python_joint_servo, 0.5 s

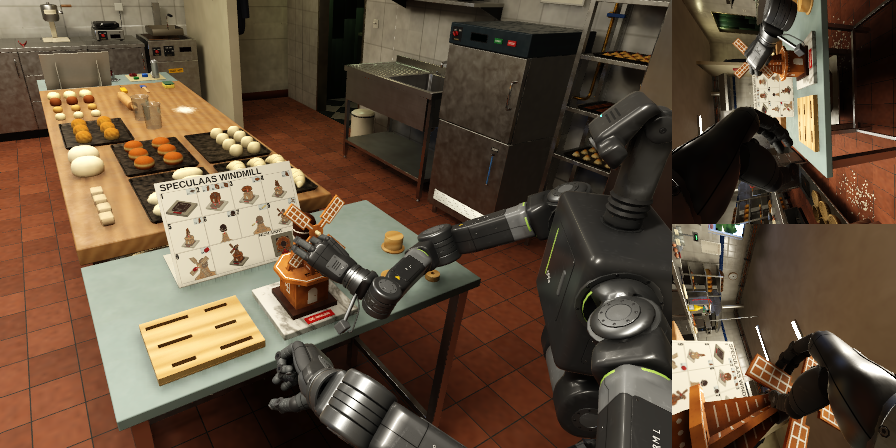R joints 59 9 -76 85 -50 -90 40, 608 -57 228, 70 -70 -16, 57 40 72, 28, tips 15 24 124, 24 66 125, 7 66 125, -10 43 56, -22 42 51. L joints 52 78 -42 99 117 -49 -94, 517 361 235, 73 -3 -68, -5 99 -9, 23, tips 15 -28 124, 24 -65 125, 6 -66 126, -10 -40 66, -21 -39 59. Torso joints 334. Base. Camera 336 836 812, 19 -86 -48, -97 -24 4
right.servo_j([1.022, 0.155, -1.335, 1.491, -0.878, -1.563, 0.706])
right.gripper.move(0.028)
right.move_thumb(0.015, 0.024, 0.124)
right.move_index(0.024, 0.066, 0.125)
right.move_middle(0.007, 0.066, 0.125)
right.move_ring(-0.010, 0.043, 0.056)
right.move_little(-0.022, 0.042, 0.051)
left.servo_j([0.916, 1.354, -0.735, 1.731, 2.033, -0.847, -1.638])
left.gripper.move(0.023)
left.move_thumb(0.015, -0.028, 0.124)
left.move_index(0.024, -0.065, 0.125)
left.move_middle(0.006, -0.066, 0.126)
left.move_ring(-0.010, -0.040, 0.066)
left.move_little(-0.021, -0.039, 0.059)
torso.move(0.334)
base.move(0.000, 0.000, 0.000)

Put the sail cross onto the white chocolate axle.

right.servo_j([1.024, 0.165, -1.329, 1.483, -0.874, -1.547, 0.716])
right.gripper.move(0.013)
right.move_thumb(0.016, 0.035, 0.122)
right.move_index(0.023, 0.061, 0.124)
right.move_middle(0.006, 0.061, 0.123)
right.move_ring(-0.011, 0.042, 0.056)
right.move_little(-0.021, 0.042, 0.051)
left.move_little(-0.021, -0.040, 0.059)
